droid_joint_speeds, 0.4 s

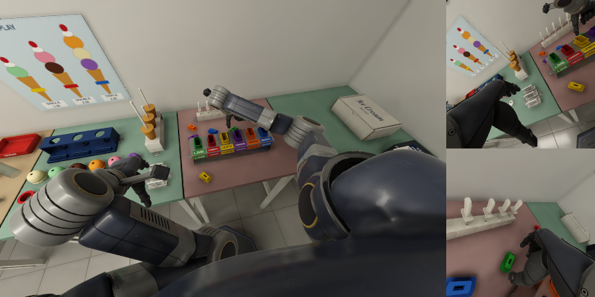R joints 33 66 -78 76 27 -102 99, 582 -271 888, 0 0 -100, 42 -91 0, 40, tips 15 9 125, 15 85 126, 7 44 74, -10 40 66, -22 39 60. L joints -78 50 49 142 -60 -115 -28, 328 117 1025, 0 0 -100, -100 0 0, 96, tips 15 12 123, 21 -106 124, 4 -106 125, -13 -107 122, -28 -104 102. Torso joints 570. Base. Camera 101 -27 1421, 54 -21 -82, -36 -93 0

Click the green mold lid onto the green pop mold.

[-0.01, -0.04, -0.06, -0.09, -0.01, 0.09, 0.06, 0.58, 0.000, 0.000, 0.000, 0.000, 0.000, 0.000, 0.000, 0.000, 0.000, 0.000, 0.000, 0.000, 0.000, 0.000, 0.000, 0.00, -0.01, 0.01, 0.00, 0.01, 0.01, 0.01, 0.00, 0.000, 0.000, 0.000, 0.000, 0.000, 0.000, 0.000, 0.000, 0.000, 0.000, 0.000, 0.000, 0.000, 0.000, 0.000, 0.002, 0.000, 0.000, 0.000]
